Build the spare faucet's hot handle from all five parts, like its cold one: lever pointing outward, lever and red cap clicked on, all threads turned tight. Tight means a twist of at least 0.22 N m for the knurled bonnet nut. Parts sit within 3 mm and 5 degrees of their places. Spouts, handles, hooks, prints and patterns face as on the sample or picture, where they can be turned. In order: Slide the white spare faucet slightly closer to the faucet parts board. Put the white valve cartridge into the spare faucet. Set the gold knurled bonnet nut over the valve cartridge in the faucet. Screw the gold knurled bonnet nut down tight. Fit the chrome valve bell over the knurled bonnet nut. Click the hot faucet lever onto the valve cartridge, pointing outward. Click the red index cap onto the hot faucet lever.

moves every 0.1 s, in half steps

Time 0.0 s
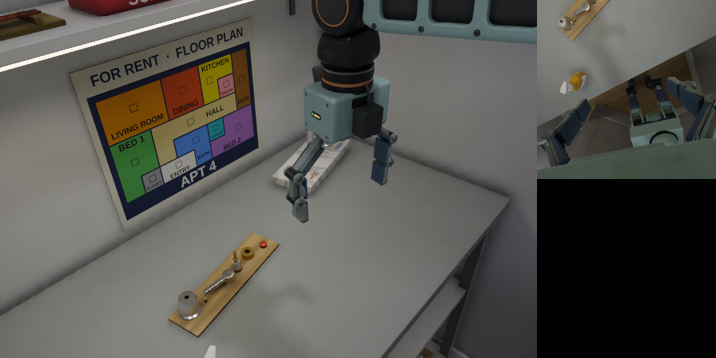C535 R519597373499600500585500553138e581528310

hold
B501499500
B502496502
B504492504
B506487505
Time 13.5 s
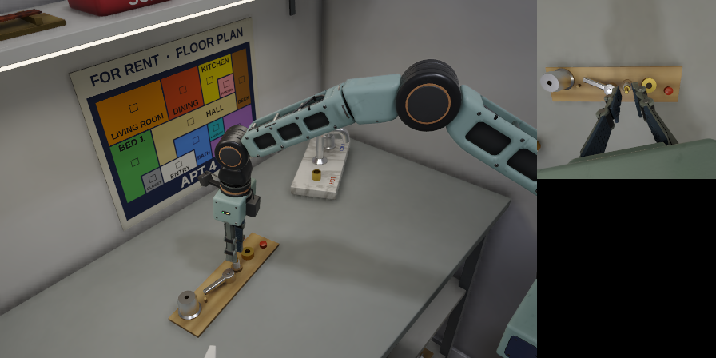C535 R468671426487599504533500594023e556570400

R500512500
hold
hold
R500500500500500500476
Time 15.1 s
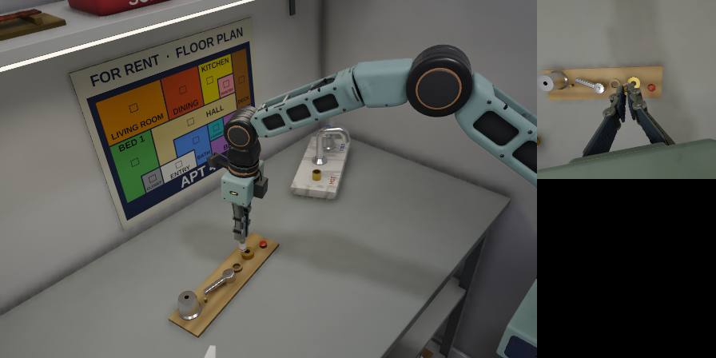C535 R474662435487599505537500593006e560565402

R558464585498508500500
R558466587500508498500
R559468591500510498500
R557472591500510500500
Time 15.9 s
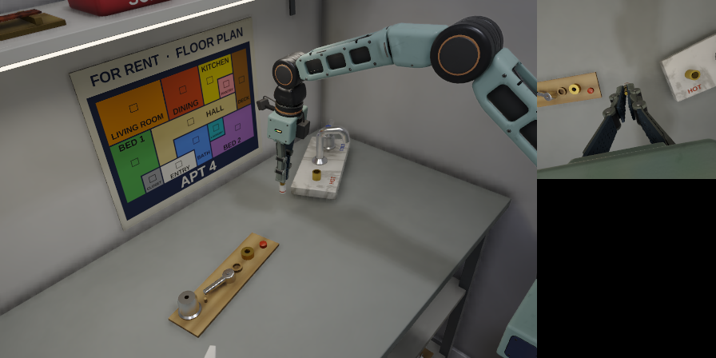C535 R500651475488599506549501587006e575559417

R559492593502510498500
R561498593500510500500
R562504595500508500500
R559512591500508500500
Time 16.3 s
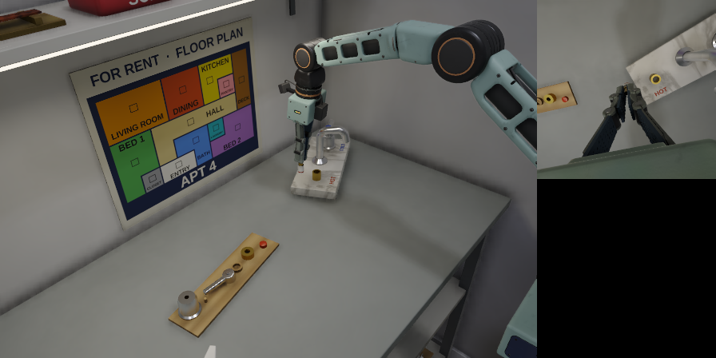C535 R513651495489599507554500584006e580563426

R554522586502510500500
R545524569502508500500
R531520547502504500500
R514510524502502500500
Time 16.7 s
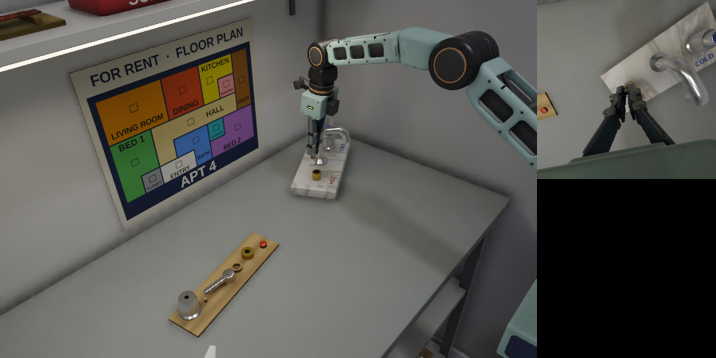C535 R521655508489599508558500581006e582570434

R505504507
hold
hold
R507510493
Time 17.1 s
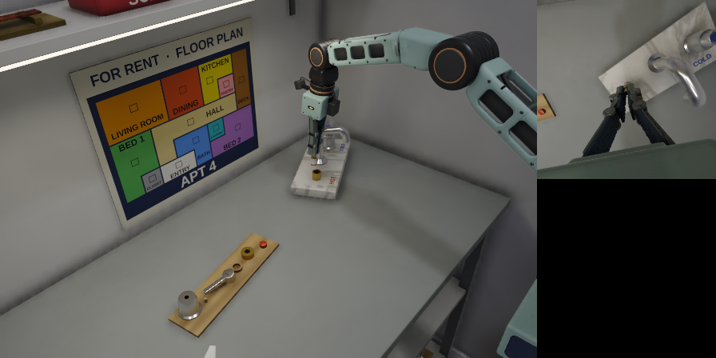C535 R522655509489599508558500581006e583571435

R514522485498500500500
R512522488
R505516495
R500512500
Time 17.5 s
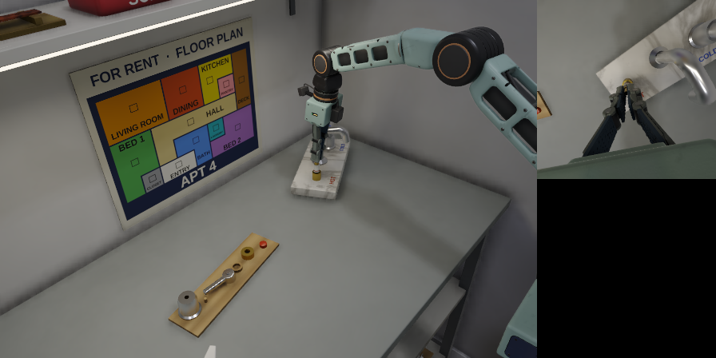C535 R524660507489599507559500581006e584569434

R500510500
R500506500
hold
hold
hold
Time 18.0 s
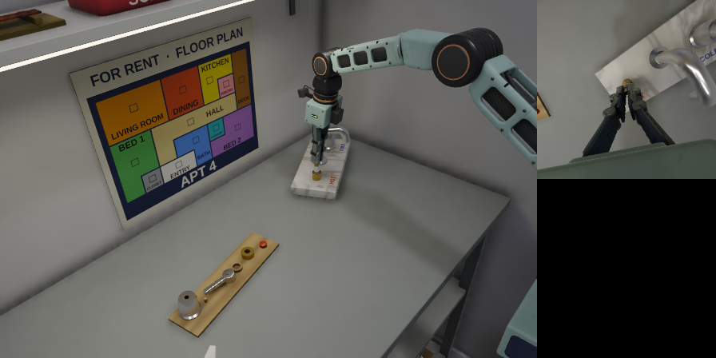C535 R524661507489599508559500581006e584569434

R500512498
R500524498
R500530500
R500532498
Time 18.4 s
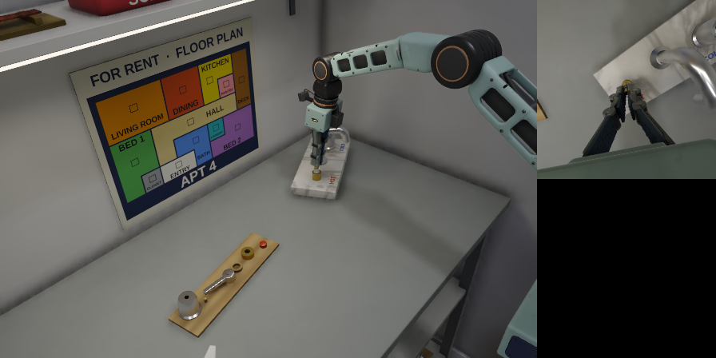C535 R524664507489599508559500581006e583570435

R500534498
R500530498498500498500
R500522498
hold
hold
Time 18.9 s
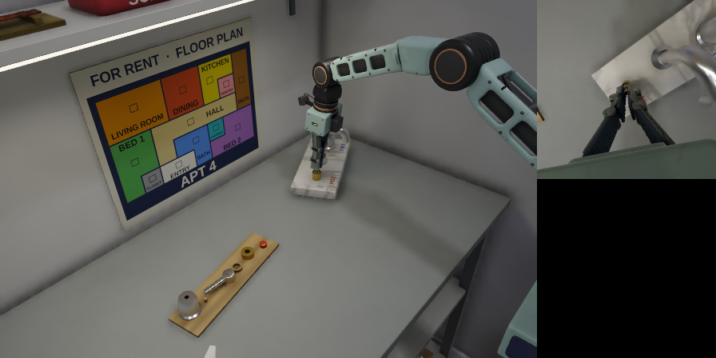C535 R524666507489599508559500581006e583571435

R500510498
R500502498498500498518
hold
hold
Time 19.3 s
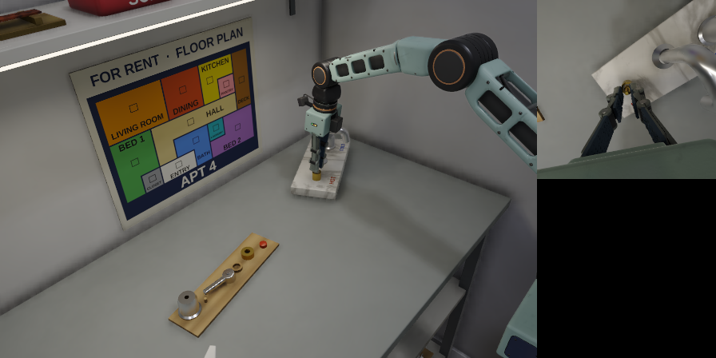C535 R524667506490599507559500581022e583571435

hold
R500498502
hold
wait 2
R500478500
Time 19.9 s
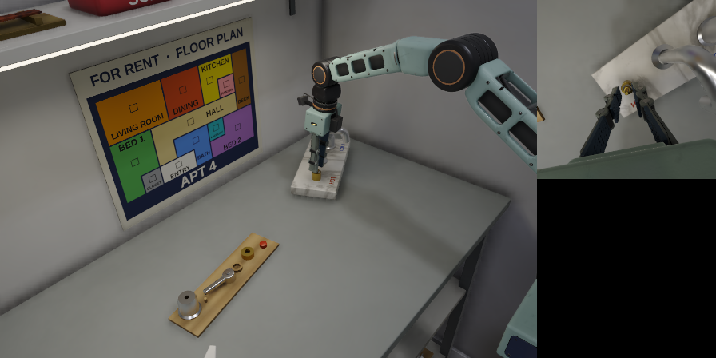C535 R524666507490599507559500581024e583572435

R497456496500498500519
R481442475500490500500
R465442451500480498500
R451448431499476496500
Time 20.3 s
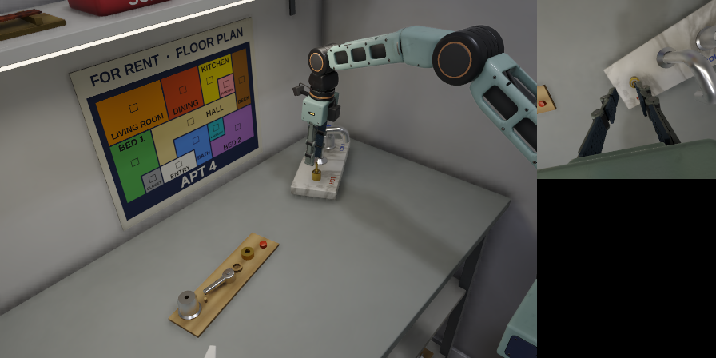C535 R521657503489599506554500584036e583567432

R446458424499474494500
R441470419499472496500
R438486415499472496500
R438502414499474496500
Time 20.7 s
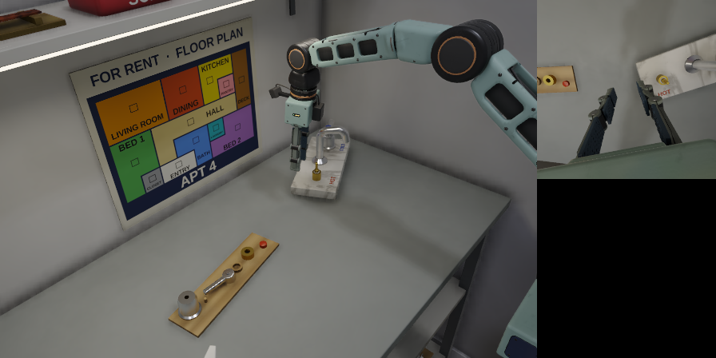C535 R510649487491600505537499593043e578562424

R438514415499474496500
R441526417500474498500
R441534417498474498500
R441540419499472496500
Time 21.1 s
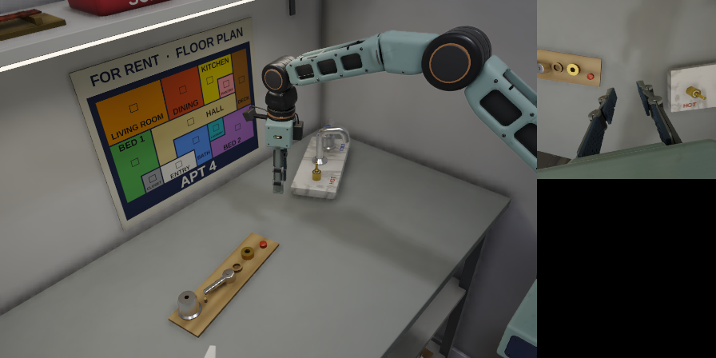C535 R495654466493600502515499599043e571564418

R444544423500472498500
R444548423498474498500
R446548426498474498500
R449552428500474498500
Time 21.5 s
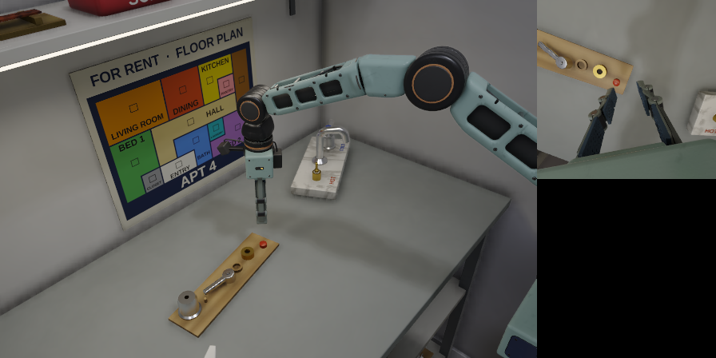C535 R483664449496600501495499600043e563570413

R449550428500474498500
R459540442498480498500
R473528464498486500500
R487514482
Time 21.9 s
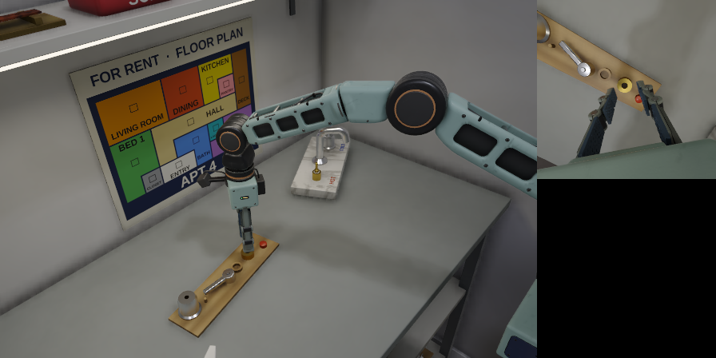C535 R474673437497600499479500598043e555578410

hold
hold
hold
hold
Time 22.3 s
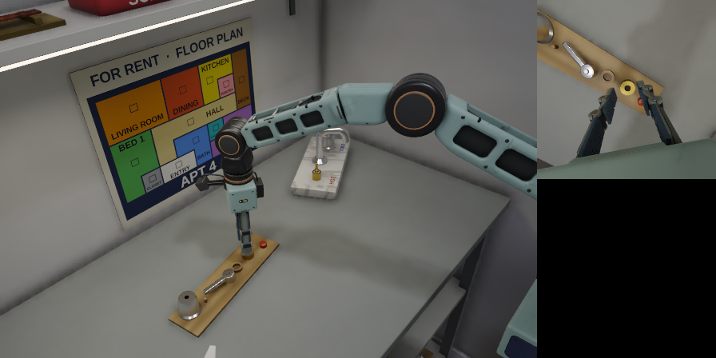C535 R473673436496600499479500598043e555578409

R504518501
R506536501
R504540501
R500528500
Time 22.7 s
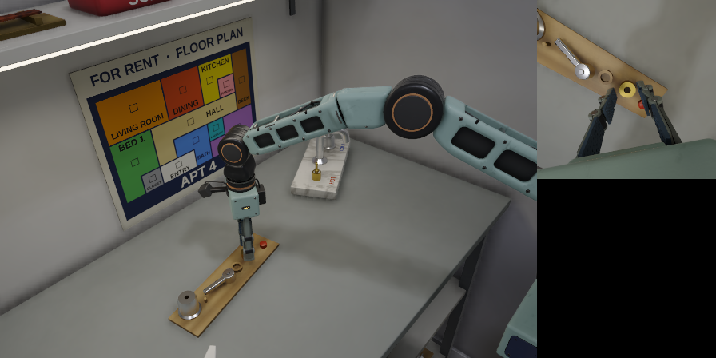C535 R474678436497600499479500598043e555580410

R500514500
hold
hold
R500500500500500500460
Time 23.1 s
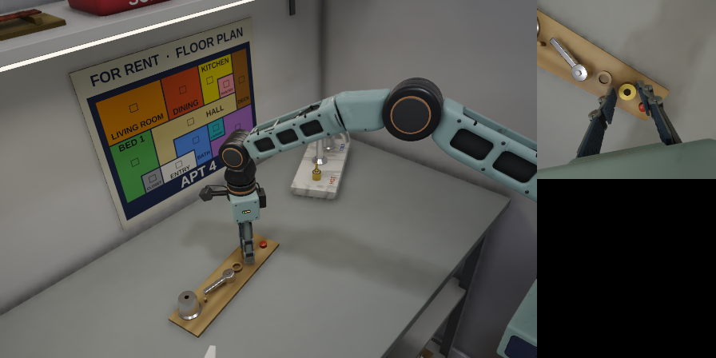C535 R474681436496600499479500598043e554581410

R500500500500500500460
R500500500500500500460
R500500500500500500465
hold
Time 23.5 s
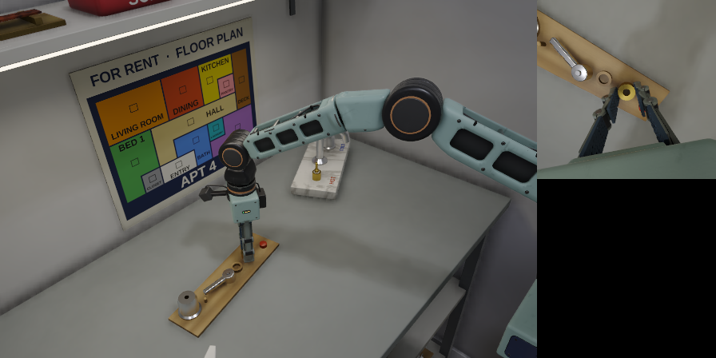C535 R474681436496600499479500598031e554581410

hold
hold
hold
R500484500
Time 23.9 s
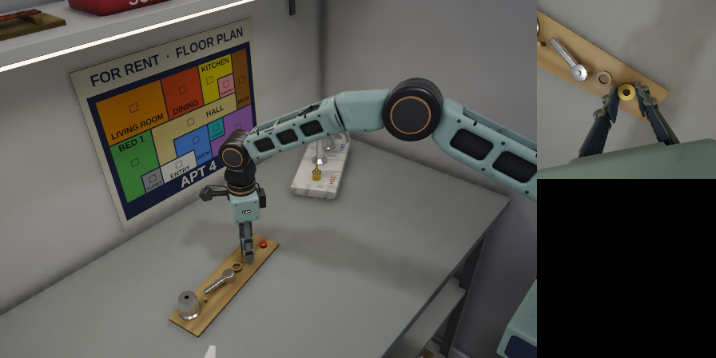C535 R474681436497600499479500598031e554581410

R503468504
R519456527500506500500
R536456553500512500500
R549454570500516500500
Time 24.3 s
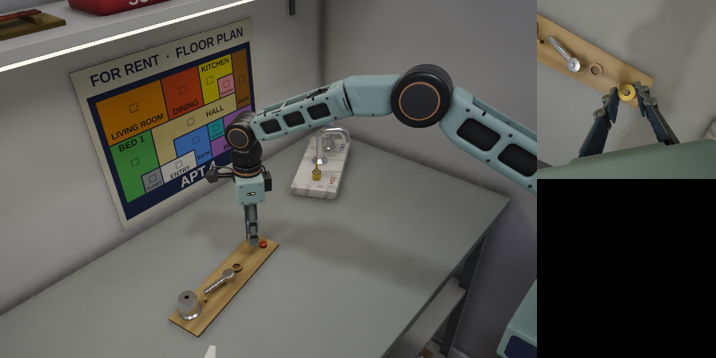C535 R478673442496600500483500599031e558576412

R554454576500518498500
R554456576500518498500
R550458576500516500500
R554462578500516500500
